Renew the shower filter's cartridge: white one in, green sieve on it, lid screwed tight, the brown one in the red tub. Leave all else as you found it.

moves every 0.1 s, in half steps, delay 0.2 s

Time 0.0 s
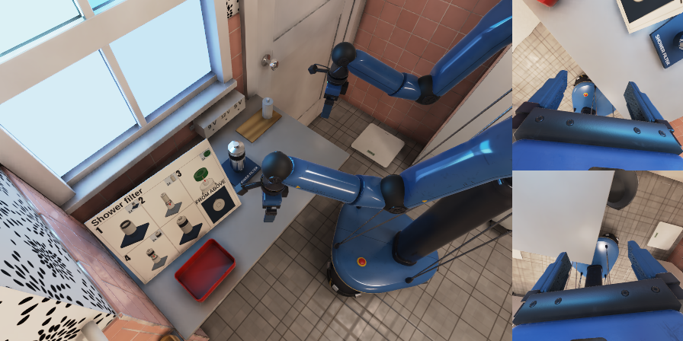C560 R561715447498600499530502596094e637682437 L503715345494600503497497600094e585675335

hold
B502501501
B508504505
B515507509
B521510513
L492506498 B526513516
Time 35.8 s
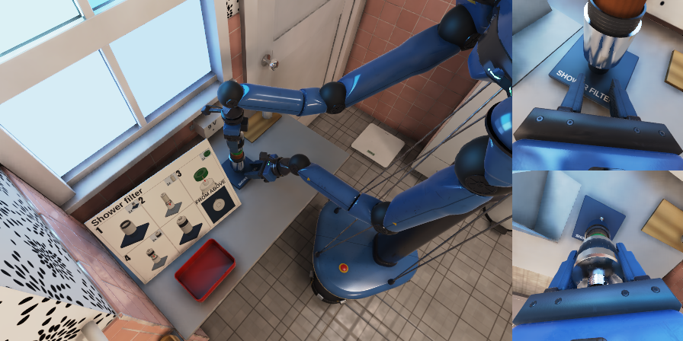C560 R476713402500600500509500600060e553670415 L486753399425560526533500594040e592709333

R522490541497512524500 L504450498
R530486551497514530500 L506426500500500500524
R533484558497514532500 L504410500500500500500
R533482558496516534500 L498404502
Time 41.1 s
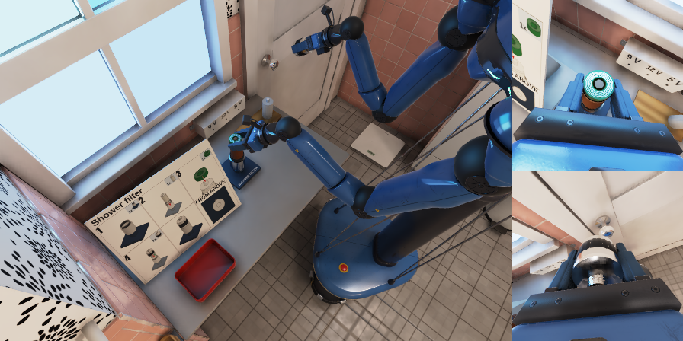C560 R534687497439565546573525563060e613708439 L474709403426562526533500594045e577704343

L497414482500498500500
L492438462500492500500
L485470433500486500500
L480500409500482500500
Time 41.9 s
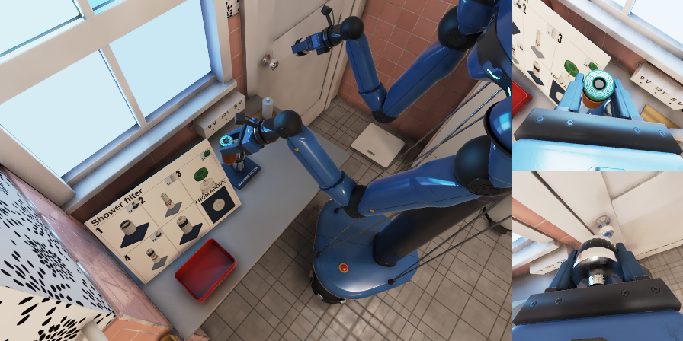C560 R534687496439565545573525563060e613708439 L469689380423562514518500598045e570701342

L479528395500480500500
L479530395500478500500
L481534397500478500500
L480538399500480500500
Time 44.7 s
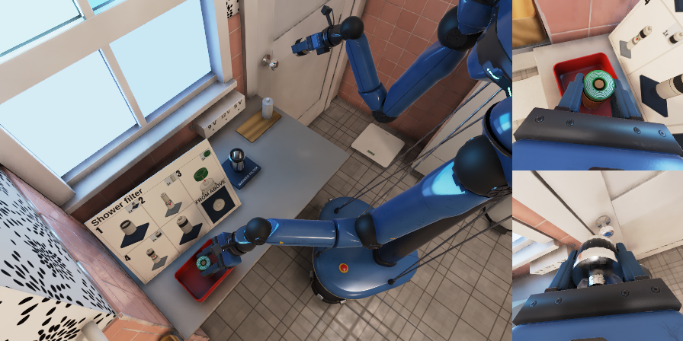C560 R534687496439565546573525563059e613708439 L453738303426562474466500594045e576706322

hold
hold
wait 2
L500480500
L502460504
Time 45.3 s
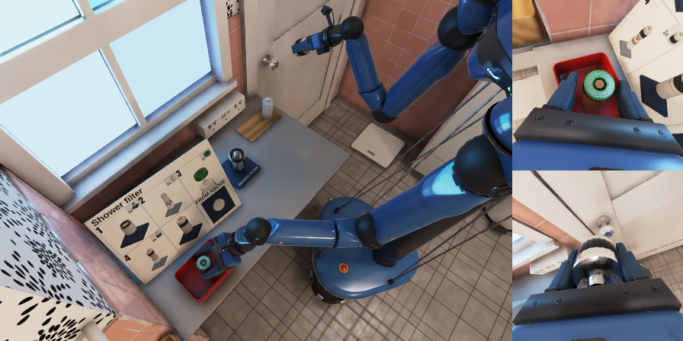C560 R534687496439565546573525563059e613708439 L453738303426562474466499594064e576706322

L505444518500504500500
L512442537500508500500
L521460565500514502500
L528482591500518502500
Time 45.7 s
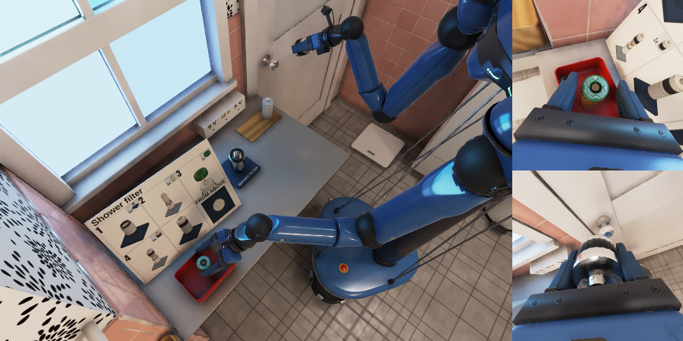C560 R534687496439565546573525563059e613708439 L454730305426562475467499595064e576706322

L532492601500520500500
L529494603500522500500
L529494603500522500500
L531494603500522500500
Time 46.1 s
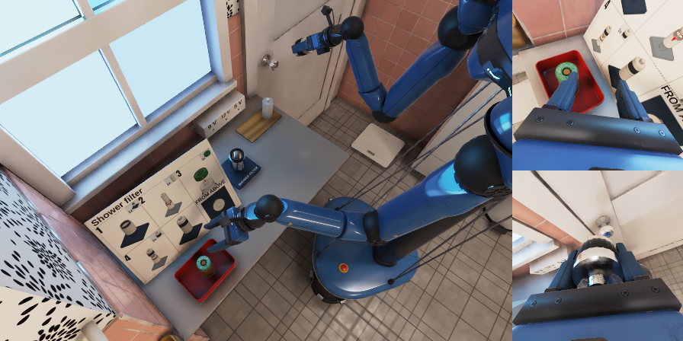C560 R534687497439565546573525563059e613708439 L459724323423561484479499598064e582708325

L531494603500522500500
L534494602500522500500
L534492602500522500500
L531492603502522500500
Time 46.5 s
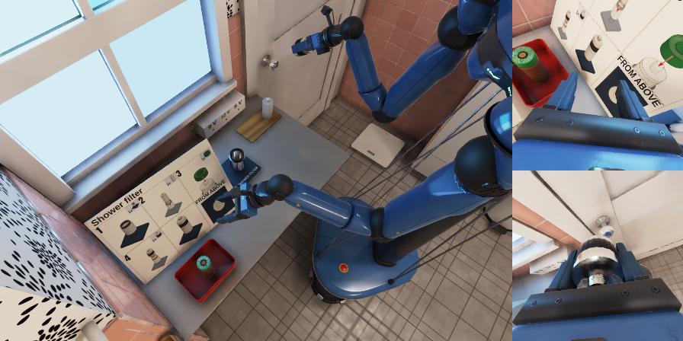C560 R534687496439565546573525563059e613708438 L465723343421561495494500600064e587708327

L531494603502522500500
L531494603500522502500
L531494603500522502500
L534496602502520500500
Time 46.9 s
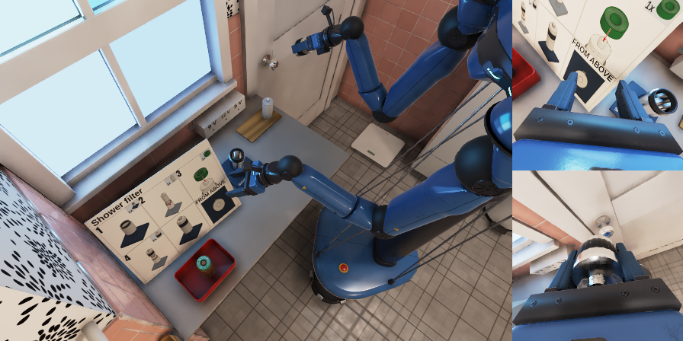C560 R534687497439565546573525563059e613708439 L473722368421561510512500599064e589709330

L534500602502520500500
L534502602500520500500
L533502604500520500500
L534502602502520500500
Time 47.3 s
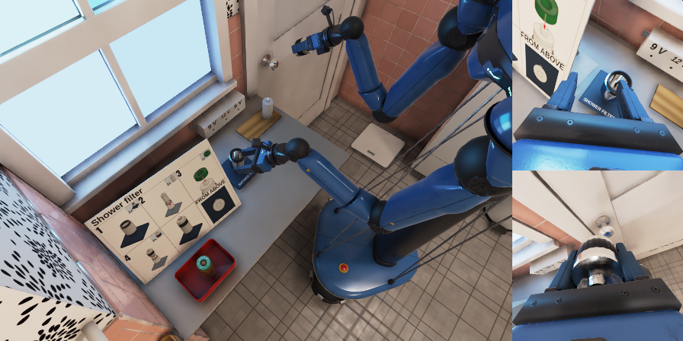C560 R534687496439565546573525563059e613708438 L481721391423560522527500596064e588708334

L534502602502520500500
L534504602500518500500
L536506602500518500500
L536506602500520500500
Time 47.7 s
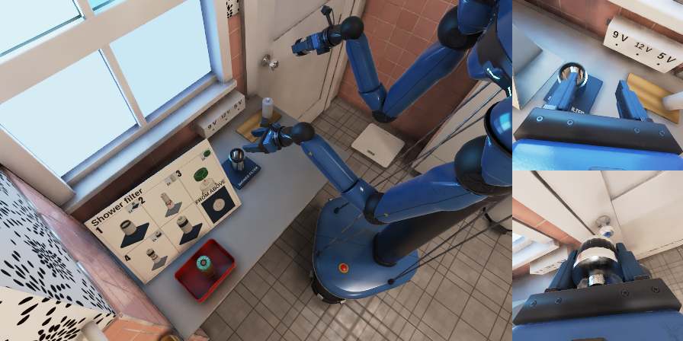C560 R534687496439565546573525563059e613708438 L488722414427560533541500591064e586707340

L536504602502518500500
L534502602502518500500
L536504600500518500500
L536504600500520500500
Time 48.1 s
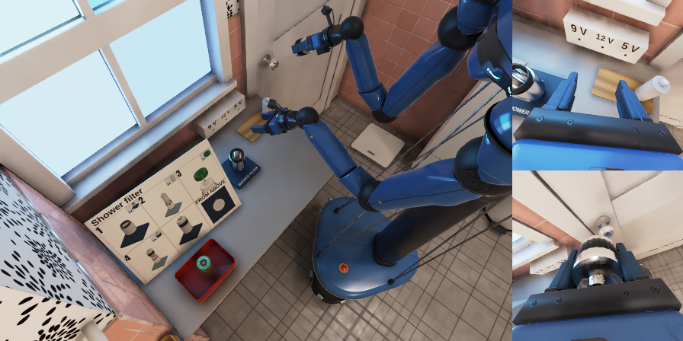C560 R534687497439565546573525563059e613708438 L495723434431560541551500586064e584704349

L536504602500520500500
L534504598502518500500
L527504577502514500500
L520502553500510500500
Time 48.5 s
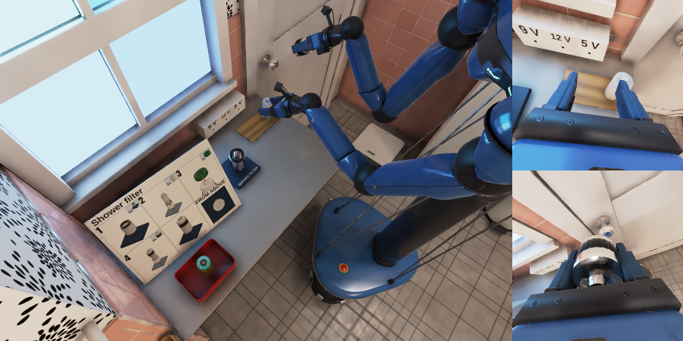C560 R534687496439565546573525563059e613708438 L503724459438560551564500577064e581699361

L511500527
hold
hold
hold
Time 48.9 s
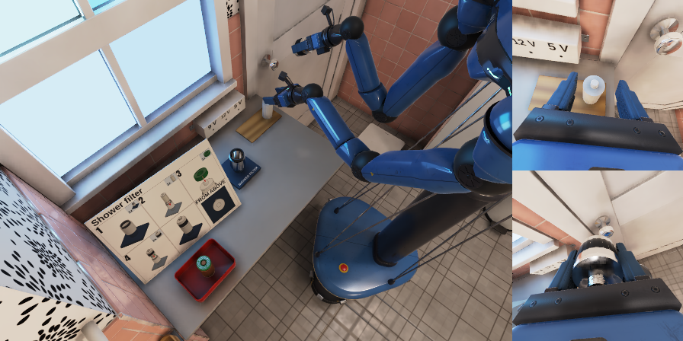C560 R534687497439565546573525563059e613708439 L508725472442559556570500572064e580694368

L500498500
hold
hold
L498498500
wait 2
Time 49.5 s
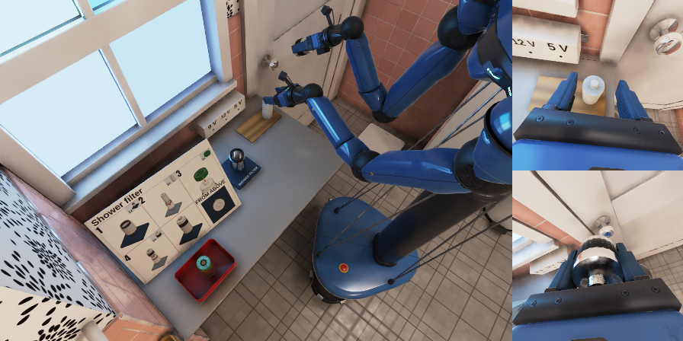C560 R534687497439565546573525563059e613708439 L508725472442559556570500572064e580694368

hold
L496514504
L490530508
L485544511
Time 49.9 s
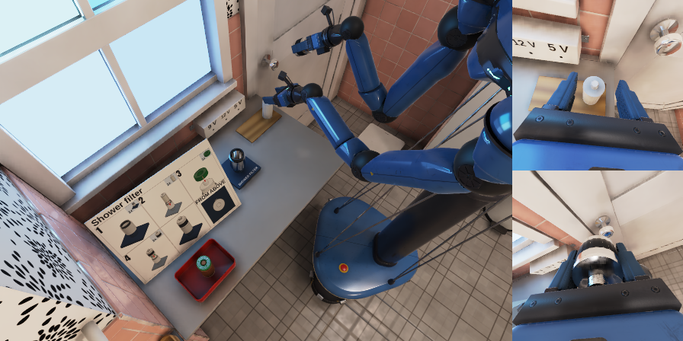C560 R534687496439565546573525563059e613708439 L507725472442559556570500572064e579694368

L483550511
L488540507500500498500
L494522504
L500508502
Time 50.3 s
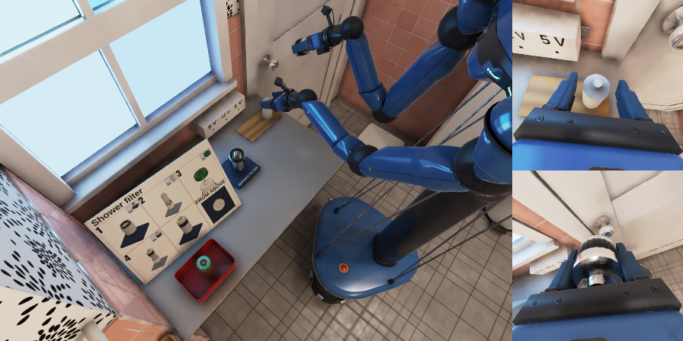C560 R534687497439565546573525563059e613708439 L504735474442560556570500572064e577691371

hold
hold
L500500500500502500466
hold
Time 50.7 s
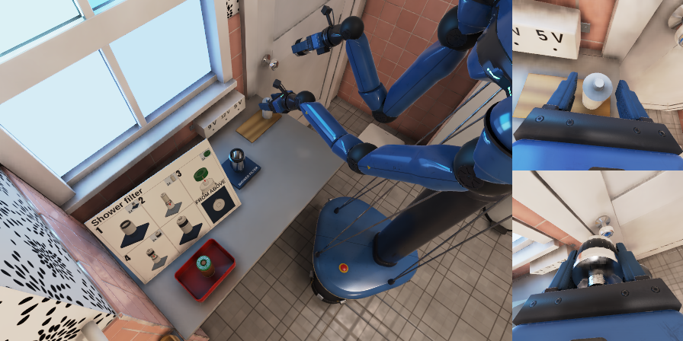C560 R534687497439565546573525563059e613708439 L504737475443560556570499572064e576690373

hold
hold
hold
hold
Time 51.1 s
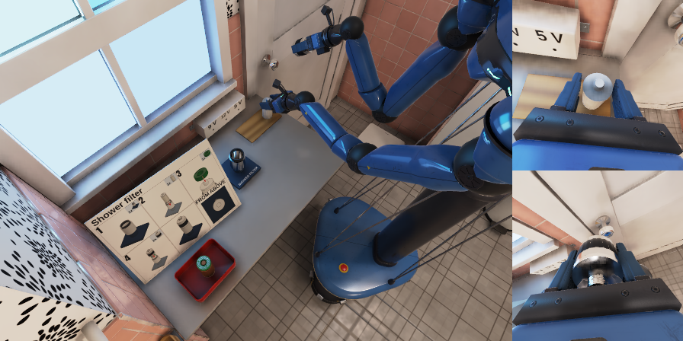C560 R534687497439565546573525563059e613708439 L504737475443560557570499571045e576690372

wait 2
L500480500
L500458498
L495436486500496500500
L487426469500494500500
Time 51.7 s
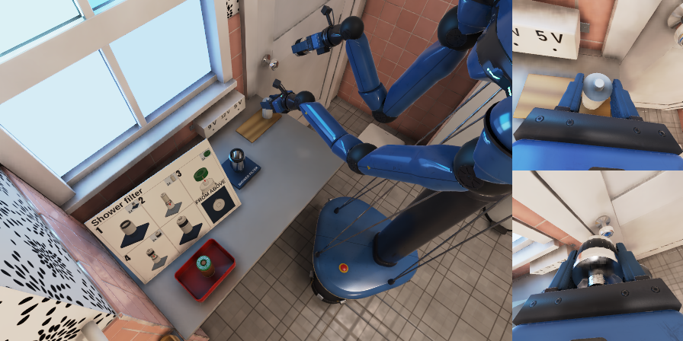C560 R534687497439565546573525563059e613708439 L504735475443560556570499571044e576690372

L477434443500492502500
L466450418500488502500
L460460406502484500500
L460462406502484500500
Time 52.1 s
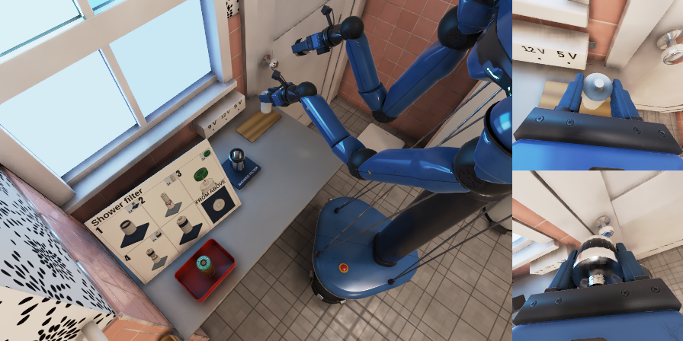C560 R534687497439565545573525563059e613708439 L502723470442560555568499573044e577694368

L460466406500484500500
L460468406500482500500
L460472404500482502500
L458474402500482502500
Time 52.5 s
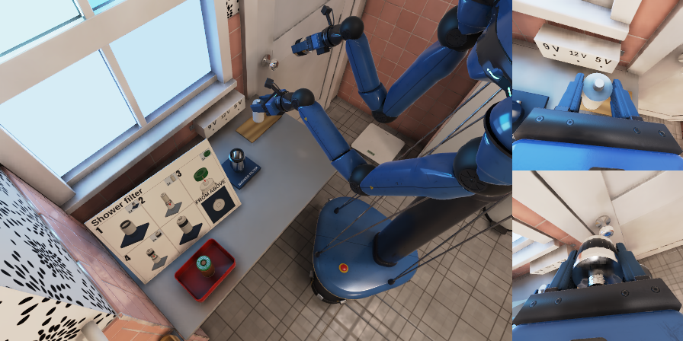C560 R534687496439565545573525563059e613708439 L493713447435560548559499581044e577699358

L458476402500482500500
L458478402500482500500
L458482400498480500500
L462486404498480500500
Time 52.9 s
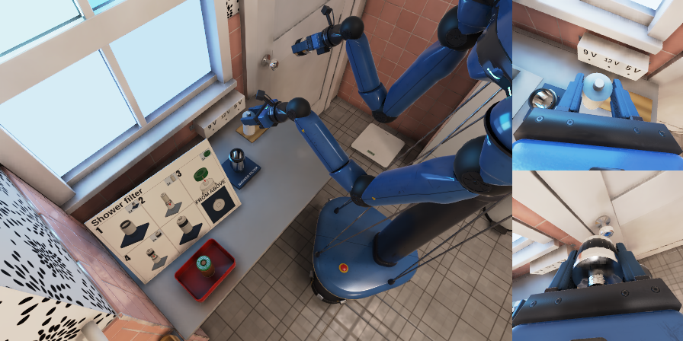C560 R534687497439565545573525563059e613708439 L485708429430559540549499587044e577702350

L469488423500486502500
L478490445500490502500
L489494471500494500500
hold
